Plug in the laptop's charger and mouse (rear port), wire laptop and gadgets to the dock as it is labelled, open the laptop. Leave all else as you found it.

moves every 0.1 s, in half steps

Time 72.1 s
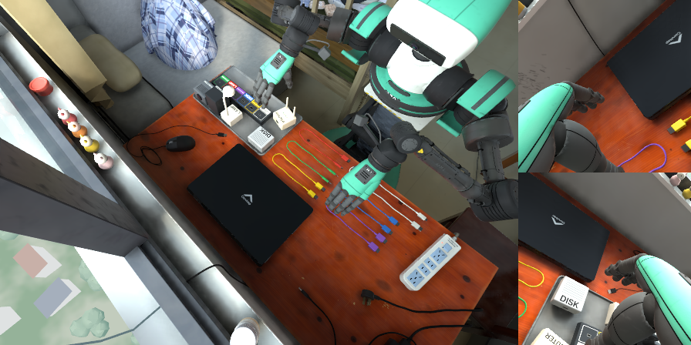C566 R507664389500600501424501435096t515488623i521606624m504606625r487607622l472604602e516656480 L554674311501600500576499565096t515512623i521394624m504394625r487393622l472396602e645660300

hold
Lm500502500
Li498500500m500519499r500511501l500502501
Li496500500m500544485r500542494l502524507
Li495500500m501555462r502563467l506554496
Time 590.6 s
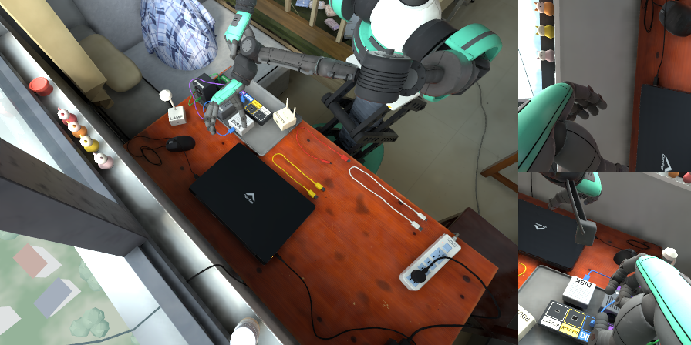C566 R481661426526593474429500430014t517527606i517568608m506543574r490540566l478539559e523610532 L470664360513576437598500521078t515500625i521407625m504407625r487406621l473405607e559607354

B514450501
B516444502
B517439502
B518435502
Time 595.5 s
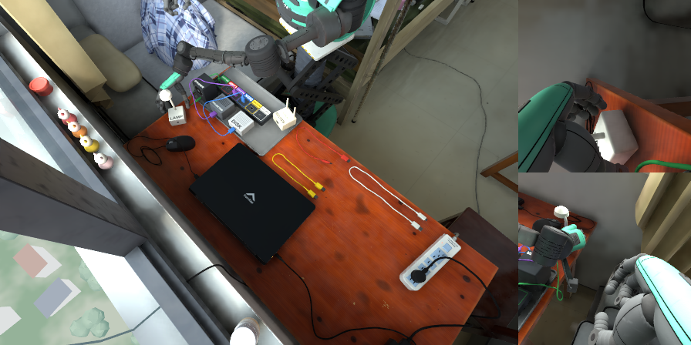C566 R419661485527593474430500428014t517527606i517568608m506543574r490540566l478539559e459612592 L408710413515577438597500523078t515500625i521407625m504407625r487406621l473405607e496645411

L503516499
L503510499
L500506500
hold
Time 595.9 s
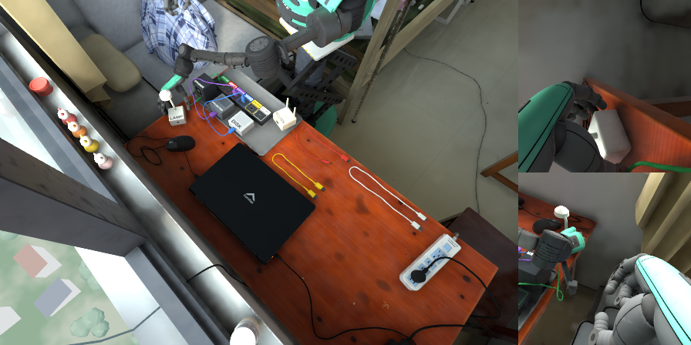C566 R419661485527593474430500428014t517527606i517568608m506543574r490540566l478539559e459612592 L408713413515577438597500523078t515500625i521407625m504407625r487406621l473405607e496646411

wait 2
Lt500496500i500506500m500505500r500506500l500504502
hold
Lt500496500i500505500m500505500r500506500l500504501
Lt500496500i500506500m500505500r500506500l500505501
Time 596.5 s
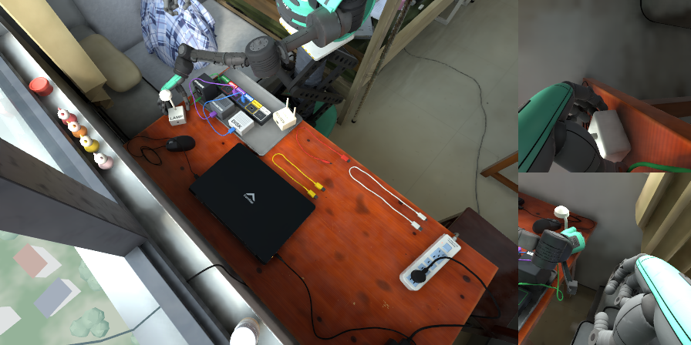C566 R419661485527593474430500428014t517527606i517568608m506543574r490540566l478539559e459612592 L408712413515577438597500523070t515496625i521412625m504411625r487412621l473409609e496646411

Lt500496500m500505500r500505500l500506501
Lt500496500i500501500m500505500r500505500l500506500
Lt500496500i500499500m500499500r500505500l500505500
Lt500496500i500498500r500505500l500504500
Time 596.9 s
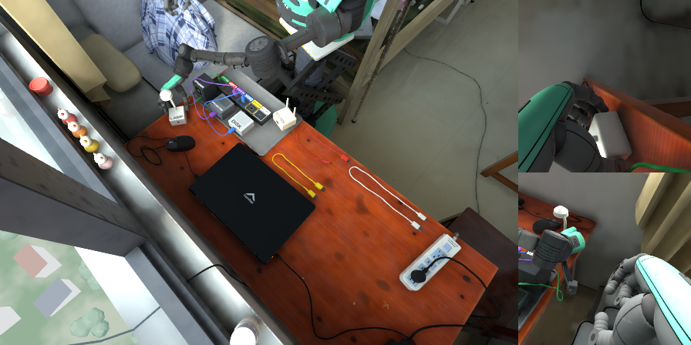C566 R419661485527593474430500428014t517527606i517568608m506543574r490540566l478539559e459612592 L408712413515577438597500523062t515492625i521415625m504415626r487418621l473417609e496646411

Lt500496500r500505500l500505500
Lt500490499i500506500m500504499r500501500l499500500
Lt502467494i499519499m500511499r501504500
Lt504448482i499529495m500516497r501507499l500498500
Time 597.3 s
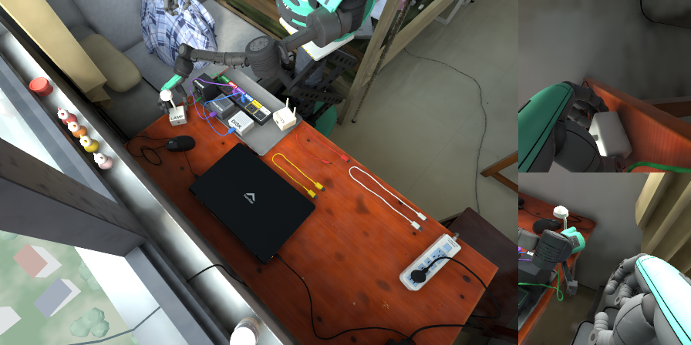C566 R419661485527593474430500428014t517527606i517568608m506543574r490540566l478539559e459612592 L408712413515577438597500523057t516488624i521416625m504415625r487420622l472419609e496646411

Lt505444477i499532493m500517496r501509499
Lt505443475i500535491m500521495r501509499l500501500
Li500536491l500504500
Lm501521495
hold
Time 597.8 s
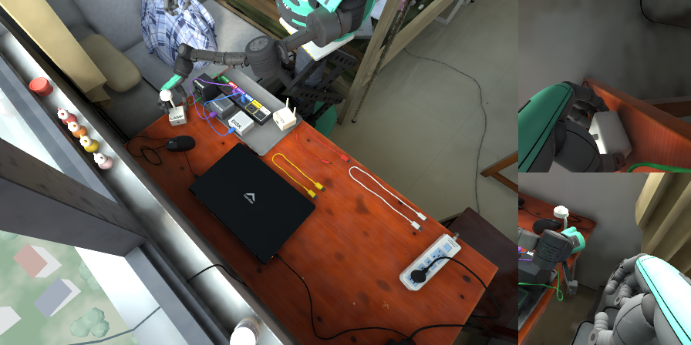C566 R419661485527593474430500428014t517527606i517568608m506543574r490540566l478539559e459612592 L408712413515577438597500523055t516486625i521416625m504416625r487420622l473422609e496646412

hold
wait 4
L500486500
L500472500
L500454500
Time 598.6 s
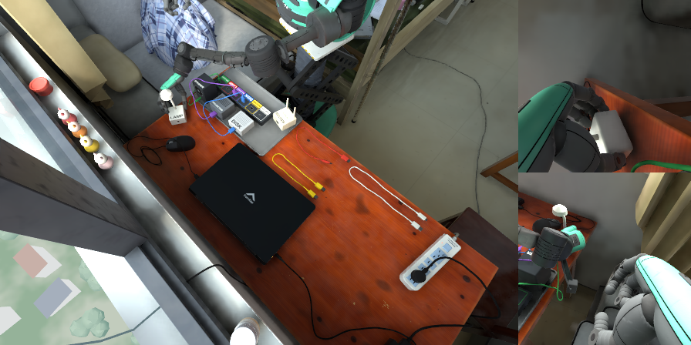C566 R419661485527593474430500428014t517527606i517568608m506543574r490540566l478539559e459612592 L408710413515577438597500523055t518486625i522416625m504416625r487421622l473422609e496645411

L501446498
L495442494
L490448486
L481462473
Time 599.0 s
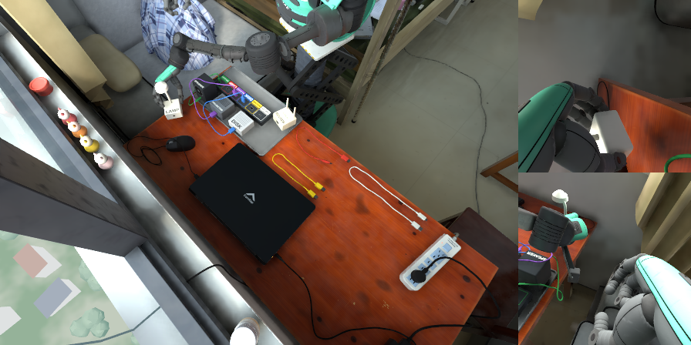C566 R419661485527593474430500428014t517527606i517568608m506543574r490540566l478539559e459612592 L407699412515577438597500523055t518486625i522416625m504416625r487421622l473422609e497639409

L475476465498500499500
L477484468
L482488476
L491492489t502444474r501509498
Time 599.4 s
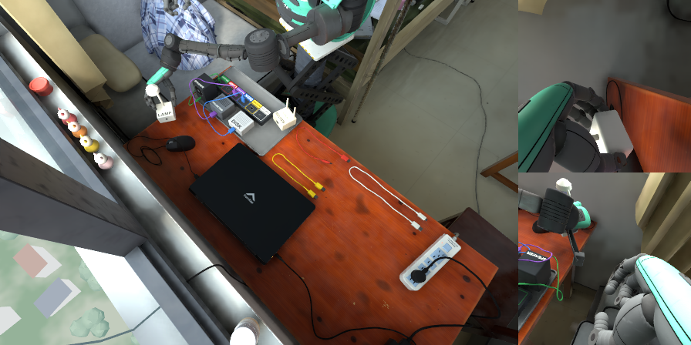C566 R419661485527593474430500428014t517527606i517568608m506543574r490540566l478539559e459612592 L403696405516577438597499523055t518486625i522416625m504416625r487421622l473422609e496638410

hold
hold
hold
hold
Re495522503
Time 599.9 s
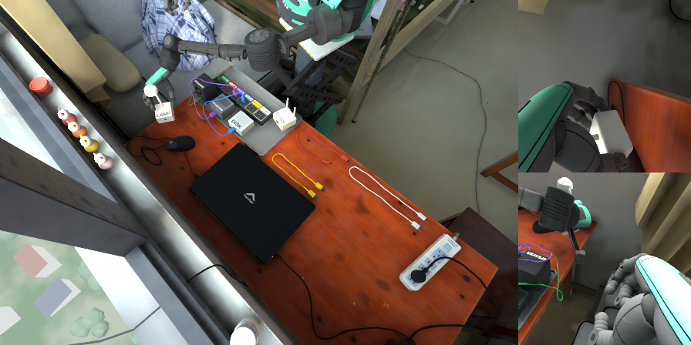C566 R419661485527593474430500428014t517527606i517568608m506543574r490540566l478539559e459612592 L402696404515576437597500523055t518486624i522416625m504416625r488421622l473422609e496638410

Re491540503
R502500501e492538504
Re493532502
Re494526500
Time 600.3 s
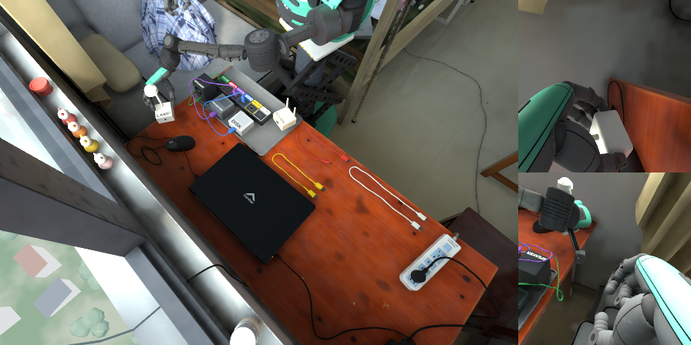C566 R419661485527593474430500428014t517527606i517568608m506543574r490540566l478539559e458620593 L402696404515576437597500523055t518486624i522416625m504416625r488421622l473422609e496638410

Re496520501 Lt501444475
Re496518501
Re496516501
Re496514501
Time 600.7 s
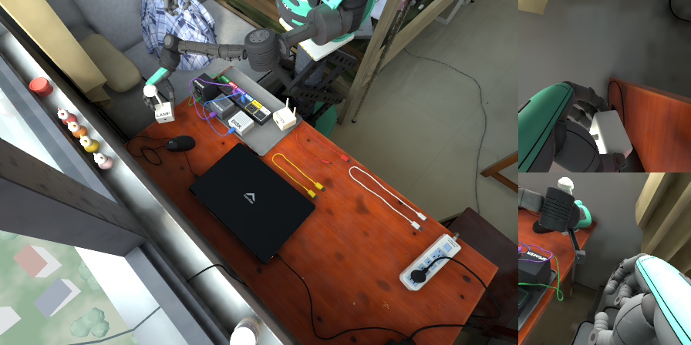C566 R419661485527593474430500429014t517527606i517568608m506543574r490540566l478539559e457624593 L402696404515576437597500523055t516486624i522416625m504416625r488420622l473422609e496638410

hold
Re496514499 Le500502500
R503498499
Re498514499 Le500502500
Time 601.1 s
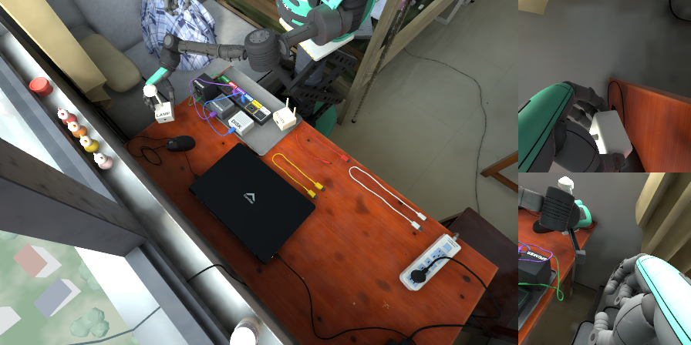C566 R419661485527593474430501429014t517527606i517568608m506543574r490540566l478539559e456626593 L402696404515577437597500523055t516486624i522416625m504416625r488420622l473422609e496638410

hold
hold
hold
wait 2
R499500502
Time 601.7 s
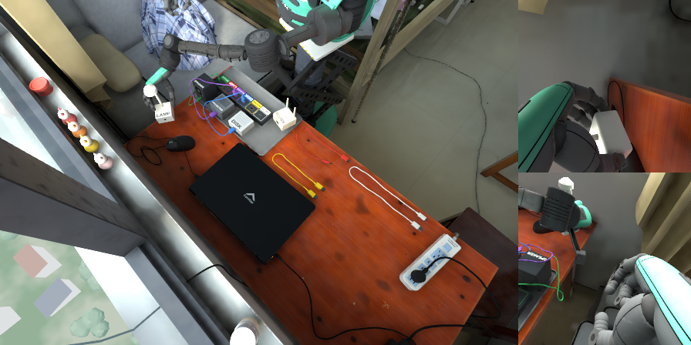C566 R419661485527593474430500429014t517527606i517568608m506543574r490540566l478539559e456627593 L402696404515576437597500523055t516486624i522416625m504416625r488420622l473422609e496639410

R495500509500502500500
R493502517502504501500
R490502524502506501500
R487504529504508501500
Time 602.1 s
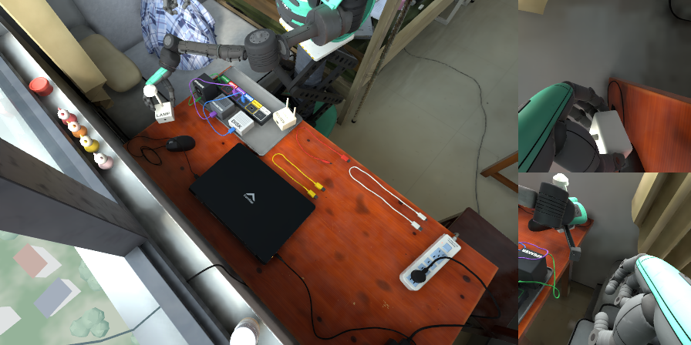C566 R417661488526593474428501430014t517527606i517568608m506543574r490540566l478539559e458628594 L402696404515577437597500523055t516486624i522416625m504416625r488420622l473422609e496639410

R485504535504510501500
R484506539502512501500
R485510541502512501500
R486512540502512501500e523522513
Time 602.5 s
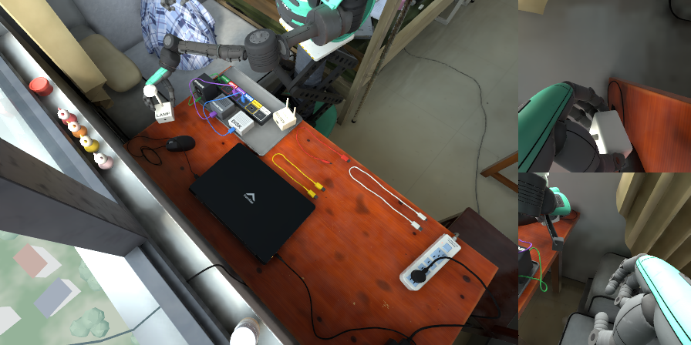C566 R413663496523594474423502437014t517527606i517568608m506543574r490540566l478539559e462631597 L402696404515577437597500523055t516486624i522416625m504416625r488420622l473422609e496639410

R489514536501510498500e519538512 Le501502498
R493516529499510496500e515548505
R495516522497508497500e515554505
R501524511495506494500e508562496
